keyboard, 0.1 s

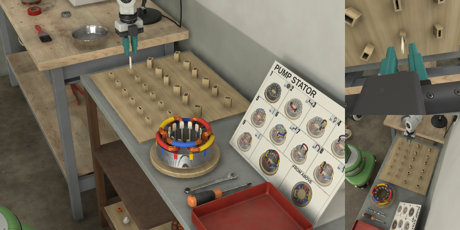R -169 886 1799, 0 100 -1, -89 0 -46, 21. Base. Camera 1007, -1 55 84, 100 1 0

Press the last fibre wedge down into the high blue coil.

> w1
